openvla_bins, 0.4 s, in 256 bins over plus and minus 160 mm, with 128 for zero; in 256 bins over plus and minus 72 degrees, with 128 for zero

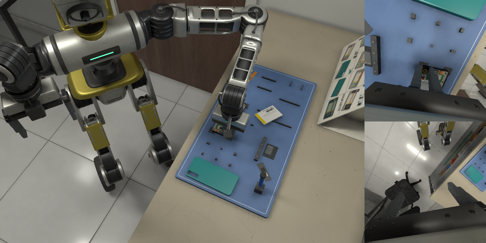R -319 4 825, 4 55 83, 92 -35 19, 110. L 161 40 1197, 4 54 84, -90 -35 27, 16. Base. Camera 1059, -4 -55 -83

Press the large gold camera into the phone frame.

128 128 128 128 128 128 255 128 125 124 128 128 128 38 128 128 128
